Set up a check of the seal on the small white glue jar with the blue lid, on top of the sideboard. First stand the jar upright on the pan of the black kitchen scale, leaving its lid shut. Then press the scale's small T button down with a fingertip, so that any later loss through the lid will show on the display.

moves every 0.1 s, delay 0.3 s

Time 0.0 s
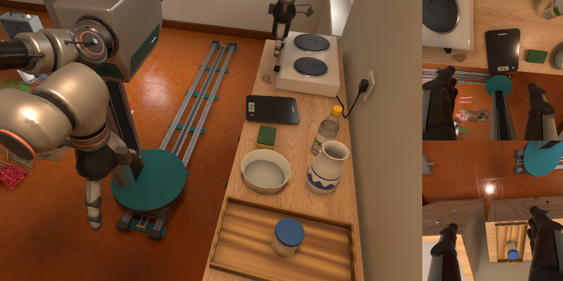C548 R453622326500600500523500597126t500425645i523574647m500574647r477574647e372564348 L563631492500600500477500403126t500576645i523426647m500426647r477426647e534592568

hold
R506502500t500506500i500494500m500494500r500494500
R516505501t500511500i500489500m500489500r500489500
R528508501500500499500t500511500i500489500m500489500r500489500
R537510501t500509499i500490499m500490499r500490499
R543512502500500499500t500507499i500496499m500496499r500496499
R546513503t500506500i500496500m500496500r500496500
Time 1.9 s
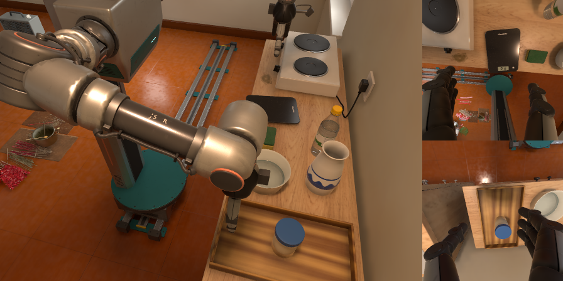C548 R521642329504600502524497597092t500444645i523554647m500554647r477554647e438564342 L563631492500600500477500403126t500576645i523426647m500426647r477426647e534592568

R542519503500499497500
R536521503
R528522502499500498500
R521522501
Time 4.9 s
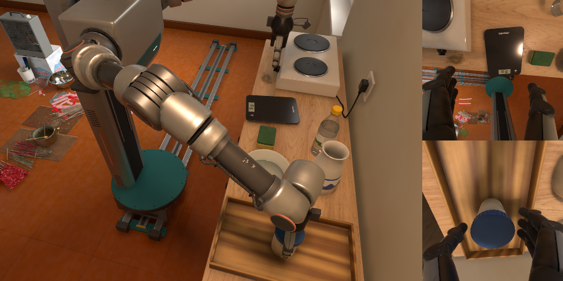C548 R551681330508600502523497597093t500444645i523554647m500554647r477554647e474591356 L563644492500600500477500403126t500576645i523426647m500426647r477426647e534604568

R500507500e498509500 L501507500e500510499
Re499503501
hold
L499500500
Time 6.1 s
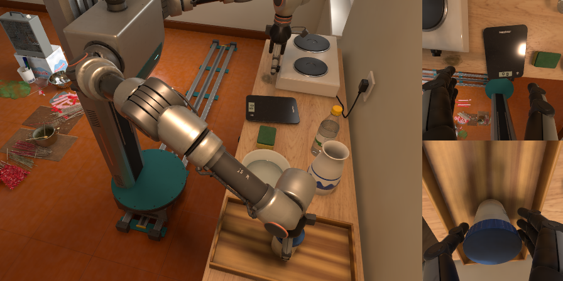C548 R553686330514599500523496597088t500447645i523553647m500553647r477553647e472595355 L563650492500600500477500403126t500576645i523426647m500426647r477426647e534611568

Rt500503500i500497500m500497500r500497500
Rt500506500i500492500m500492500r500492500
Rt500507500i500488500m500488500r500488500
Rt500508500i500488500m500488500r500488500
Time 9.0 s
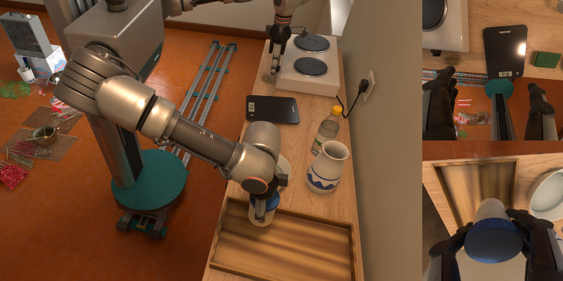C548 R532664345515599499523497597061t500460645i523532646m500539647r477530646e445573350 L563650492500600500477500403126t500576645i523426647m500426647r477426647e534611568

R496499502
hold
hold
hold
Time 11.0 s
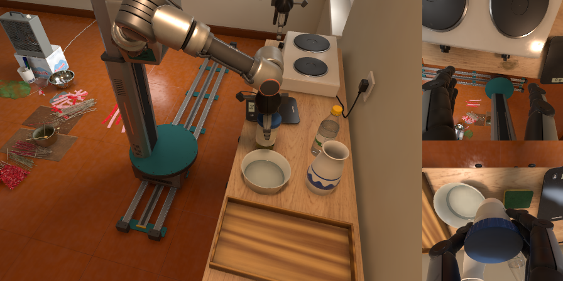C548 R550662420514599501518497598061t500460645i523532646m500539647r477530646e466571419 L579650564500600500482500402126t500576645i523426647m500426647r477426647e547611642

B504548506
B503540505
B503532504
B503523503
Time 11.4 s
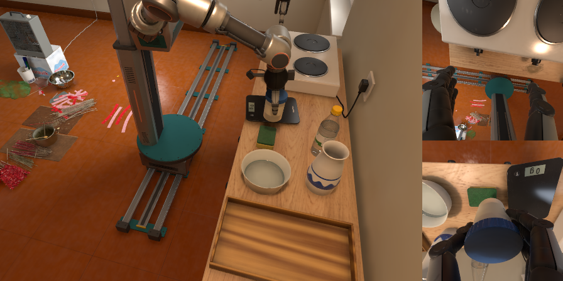C548 R559662448514599501515497599061t500460645i523532646m500539647r477530646e476571443 L586650593500600500485500401126t500576645i523426647m500426647r477426647e551611668

B501513501
hold
hold
hold
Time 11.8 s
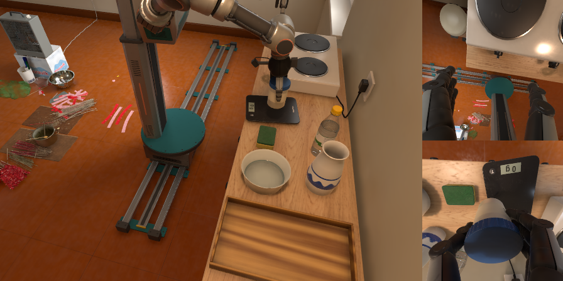C548 R564662462514599501514497599061t500460645i523532646m500539647r477530646e479571454 L589650607500600499486499401126t500576645i523426647m500426647r477426647e553611680

hold
hold
hold
hold
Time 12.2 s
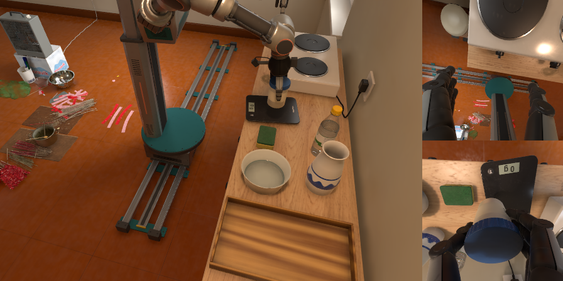C548 R563662461514599502514496599061t500460645i523532646m500539647r477530646e479571454 L588650606500600500485500401126t500576645i523426647m500426647r477426647e553611679

hold
hold
hold
R503502509
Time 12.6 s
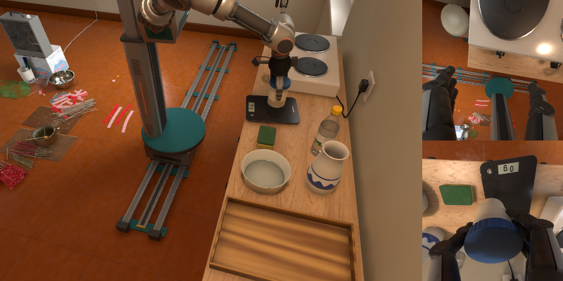C548 R564662461514599501514497599061t500460645i523532646m500539647r477530646e479571454 L588650607500600500486500401126t500576645i523426647m500426647r477426647e553611680

R506506518e510503503
R508510525e514507503
R509515528500499500500e517510502
R509520525e518513502
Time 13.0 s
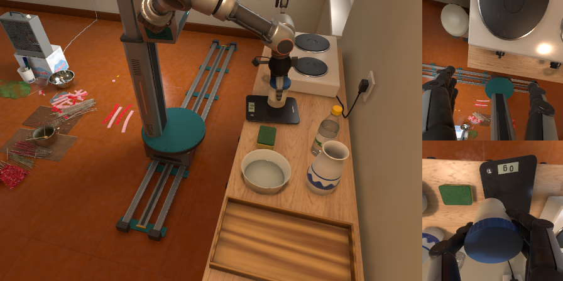C548 R565663464514599501514496599061t500460645i523532646m500539647r477530646e481571455 L588650607500600500486500401126t500576645i523426647m500426647r477426647e553611680

R507524520e518512503
R504525513
R502523508
R500519504
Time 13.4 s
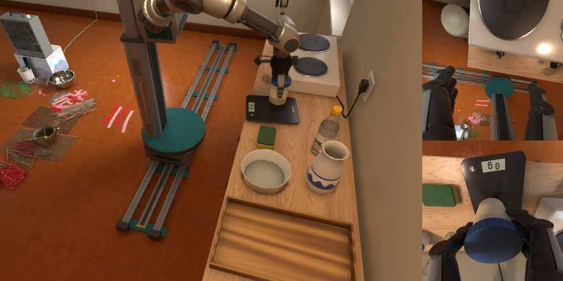C548 R569671475514599501514497599061t500460645i523532646m500539647r477530646e489576456 L588650607500600500486500401126t500576645i523426647m500426647r477426647e553611680

R500515501
R500511500
R500508500
R500505500
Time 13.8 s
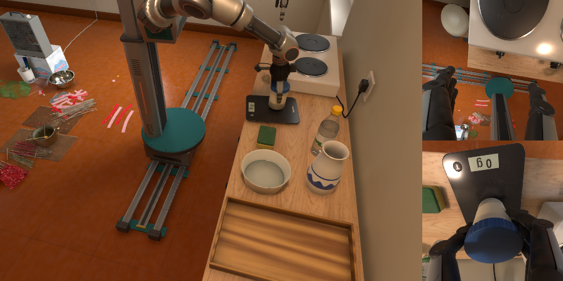C548 R569680478514599501513497599061t500460645i523532646m500539647r477530646e494579457 L588650607500600500486500401126t500576645i523426647m500426647r477426647e553611680

R500502500
hold
hold
R499503500t500517497i500492498m500486498r500494499
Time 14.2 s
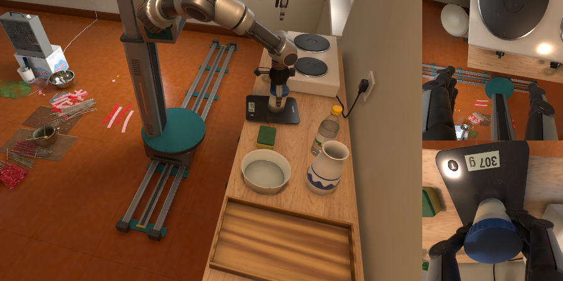C548 R570683478514599501513497599061t500460645i523531646m500538646r477530646e495580457 L588650607500600500486500401126t500576645i523426647m500426647r477426647e553611680

Rt500506500i500497500m500495500r500498500
Rt500499500i500501500m500501500r500501500
Rt500499500i500502500
Rt500499500i500502500m500502500r500502500
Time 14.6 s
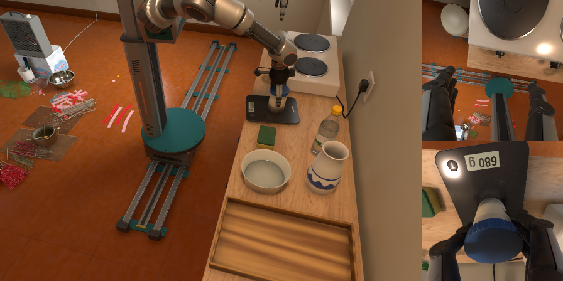C548 R570683478515599502513496599061t500460645i523531646m500538646r477530646e494580457 L588650607500600500486500401126t500576645i523426647m500426647r477426647e553611680

Rt500498500i500502500m500502500r500503500
Rt500495500i500507500m500506500r500508500
Rt500493500i500511500m500507500r500513500
Rt500496500m500504500
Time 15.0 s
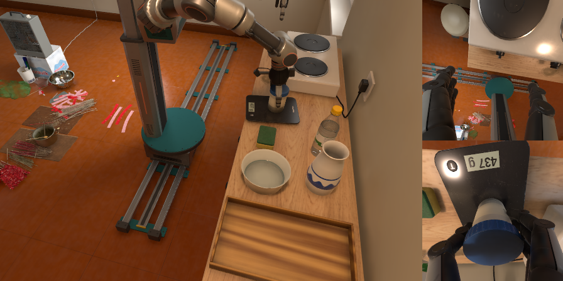C548 R569684478514599501513497599066t500457645i523534646m500541646r477532646e495580457 L588650607500600500486500401126t500576645i523426647m500426647r477426647e553611680

Rt500499500m500501500r500506500
R500499500t500499500i500504500m500501500r500504500
R497493500t500494500i500509500m500506500r500508500
R493486501t500491500i500510500m500509500r500510500
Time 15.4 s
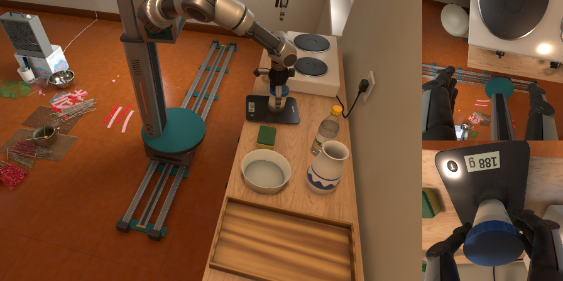C548 R569684478514599501513497599076t500452645i523543646m500546647r477544646e495580457 L588650607500600500486500401126t500576645i523426647m500426647r477426647e553611680

R488479502
R483475502i500504500m500504500r500504500
R476473498500498503500
R470475493499496506500
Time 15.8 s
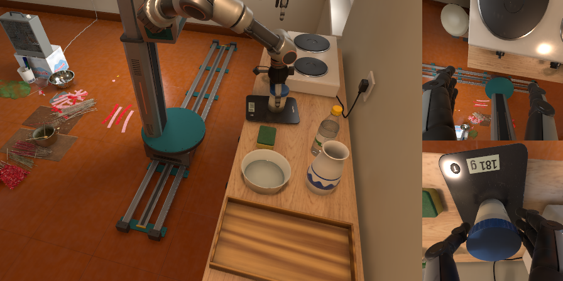C548 R567680478514599501513497599088t500447645i523552646m500553647r477552646e491576457 L589650607500600500486500401126t500576645i523426647m500426647r477426647e553611680

R469486486499496507500
R471499481499496506500e478504487
R475506480499497506500
R479508481499497505500
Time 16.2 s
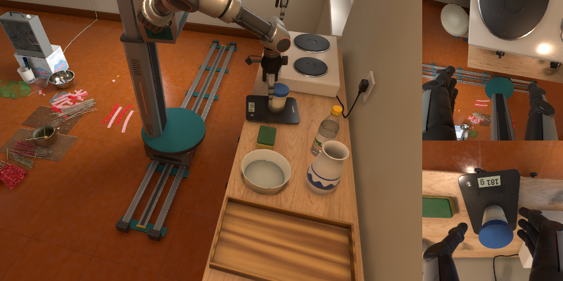C548 R556669477510599501510498600093t500444645i523555646m500555647r477554646e479571454 L588650607500600500486500401126t500576645i523426647m500426647r477426647e553611680

R483507484499497504500
R486505489500498504500
R492503494
hold
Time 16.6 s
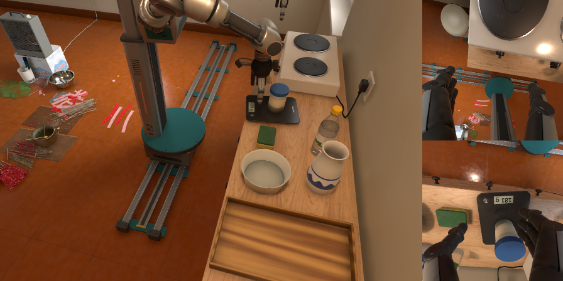C548 R545671468503600500505500600093t500444645i523555646m500555647r477554646e472574449 L588650607500600500486500401126t500576645i523426647m500426647r477426647e553611680

hold
hold
R500500500t500501500r500500501
Rt500514505i500496503m500495503r500496503
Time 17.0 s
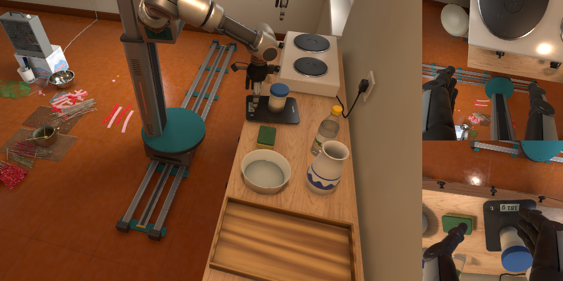C548 R542672466500600501504499600093t500444645i523555646m500555647r477554646e471575448 L588650607500600500486500401126t500576645i523426647m500426647r477426647e553611680

Rt500539507i500480508m500480508r500483507
Rt500562502i500468509m500465509r500468509
Rt500577486i500464506m500462506r500464507
Rt500564479m500474502r500473503
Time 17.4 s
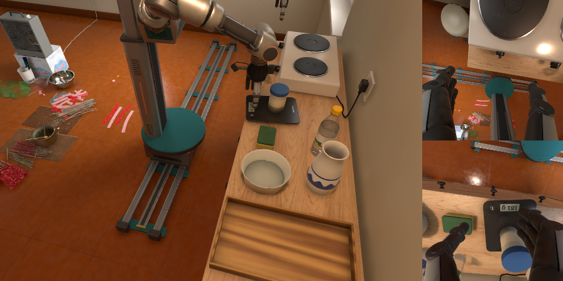C548 R542672466500600500504500600076t500456649i523550650m500550650r477550650e471575448 L588650607500600500486500401126t500576645i523426647m500426647r477426647e553611680

Rt500544478i500486500m500487500r500485500
Rt500523486i500493499m500491499r500491499
Rt500513491i500491496m500480495r500492496
Rt500502496i500490485m500475484r500490485
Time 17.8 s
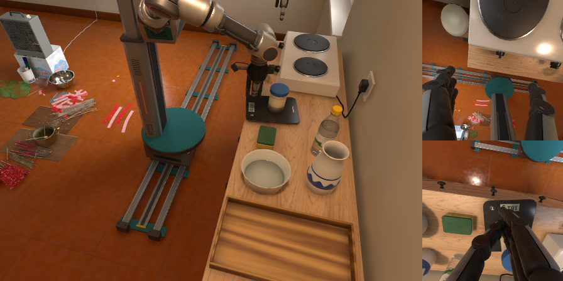C548 R542672466500600500504500600000t500518644i523517656m500529658r477517657e471575448 L588650607500600500486500401126t500576645i523426647m500426647r477426647e553611680

Rt500487500i500495467m500478465r500494467
Rt500482500i500501459m500482456r500504459
Rt500480502i500508469m500486461r500509469
Rt500483504i500508486m500487475
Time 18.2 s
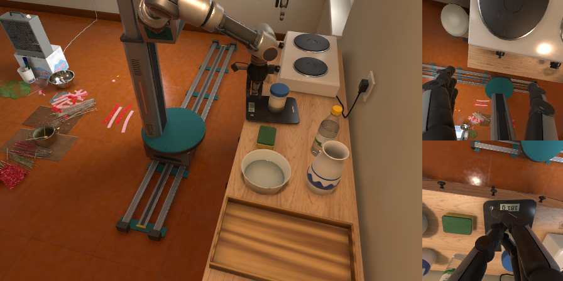C548 R542672466500600500504500600000t500519642i523502639m500527649r477502640e471575448 L588650607500600500486500401126t500576645i523426647m500426647r477426647e553611680

Rt500491501i500505495
Rt500496501i500503499m500500496r500502498
R500501500t500499500
R500509500t500500501i500501500m500499496
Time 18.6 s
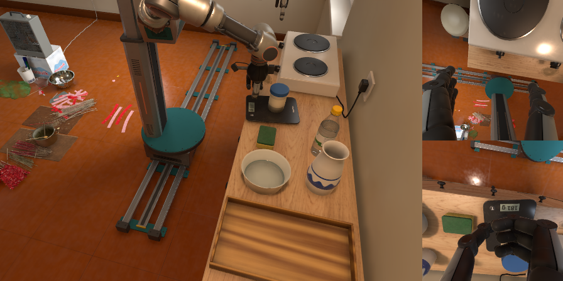C548 R542672466500600500504500600000t500500644i523510609m500514614r477510609e471575448 L588650607500600500486500401126t500576645i523426647m500426647r477426647e553611680

R501518500499500500500m500499498
R501526500
R501529500
R500528500
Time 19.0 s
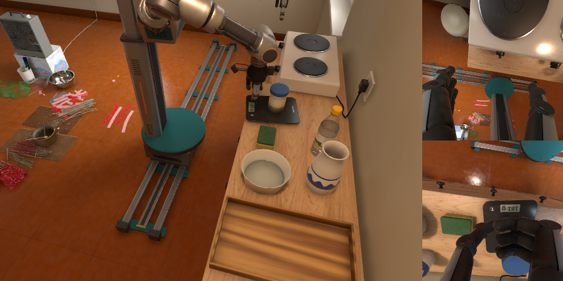C548 R543676466500600500504500600000t500499644i523511609m500513609r477511608e473576448 L588650607500600500486500401126t500576645i523426647m500426647r477426647e553611680

R500524500t500501501m500499499
R500520500
R500517500
R500514500t500501500
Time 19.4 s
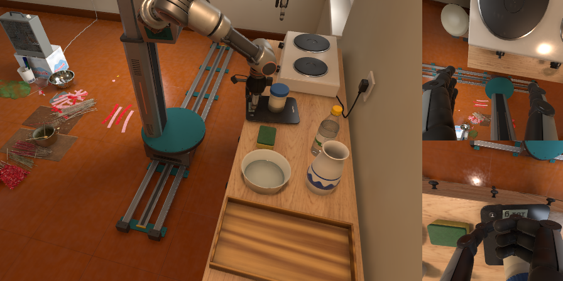C548 R543688466500600500504500600000t500499645i523511609m500512609r477511608e479580448 L588650607500600500486500401126t500576645i523426647m500426647r477426647e553611679

R500511500
R500508500
R500506500
hold
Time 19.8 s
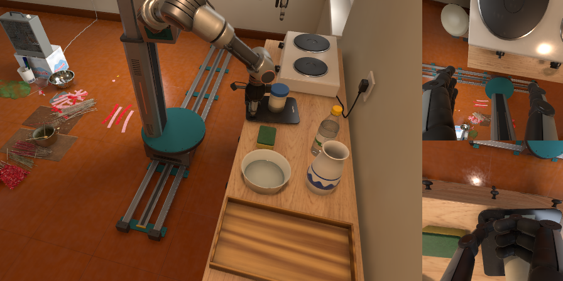C548 R543695466500600499504501600000t500500645i523511609m500512608r477511608e482583448 L588650607500600500486500401126t500576645i523426647m500426647r477426647e553611680

Rt500499501
hold
Rt500498502
R500503501
R500496501
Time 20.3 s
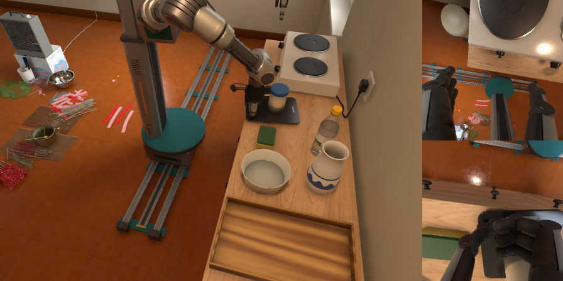C548 R543695466500600499504501600000t500501644i523511609m500512608r477511608e482583448 L588650607500600500486500401126t500576645i523426647m500426647r477426647e553611680

R500486500t500497502e492496498
R499473500e486491498
R496464500t500499500
R493460500t500501499
R492459501
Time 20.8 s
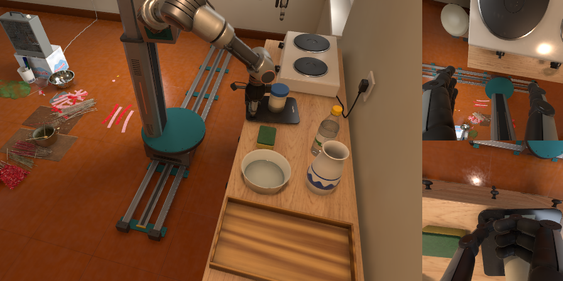C548 R543691466500600500504500600000t500499646i523511609m500512608r477511608e479581447 L589650607500600500486500401126t500576645i523426647m500426647r477426647e553611680

R491463500
R490468500
R490472501
R490477500
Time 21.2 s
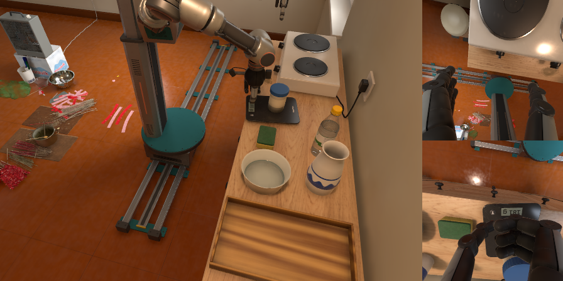C548 R540673466501600500504500600000t500500645i523511609m500512608r477511608e468574448 L588650607500600500486500401126t500576645i523426647m500426647r477426647e553611680

R492482500
R494486500
R497493500
hold
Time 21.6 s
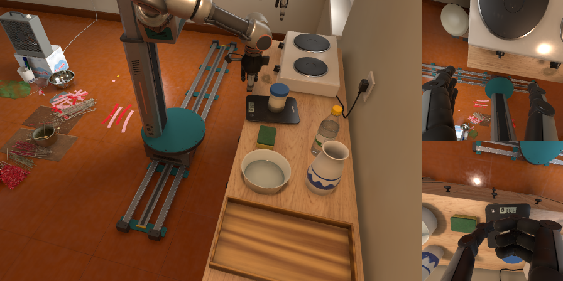C548 R536662466501600500504500600000t500500645i523511609m500512608r477511608e461570448 L588650607500600500486500401126t500576645i523426647m500426647r477426647e553611680

hold
hold
hold
hold
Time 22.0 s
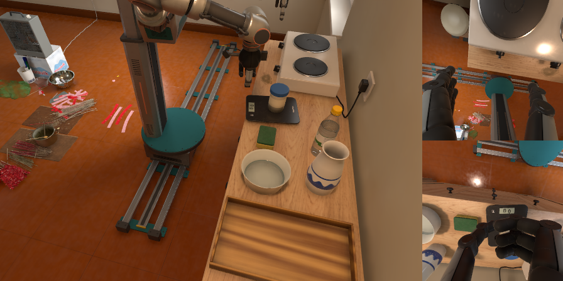C548 R534659467500600500504500600000t500500645i523511609m500512608r477511608e459570448 L588650607500600500486500401126t500576645i523426647m500426647r477426647e553611680

hold
hold
hold
hold
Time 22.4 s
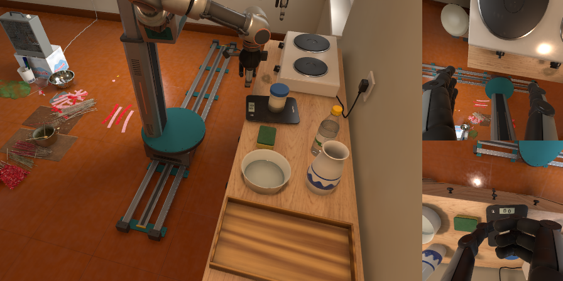C548 R534659466500600500504500600000t500500645i523511609m500512608r477511608e460570448 L588650607500600500486500401126t500576645i523426647m500426647r477426647e553611680

hold
hold
hold
hold
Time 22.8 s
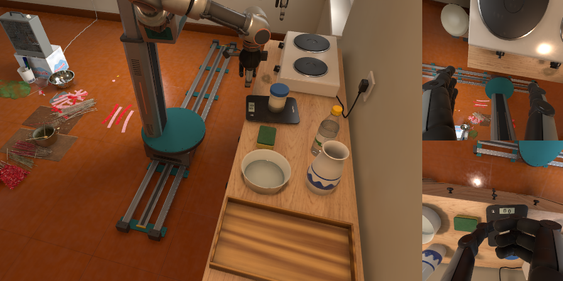C548 R534659466500600500504500600000t500500645i523511609m500512608r477511608e460570448 L588650607500600500486500401126t500576645i523426647m500426647r477426647e553611680

done
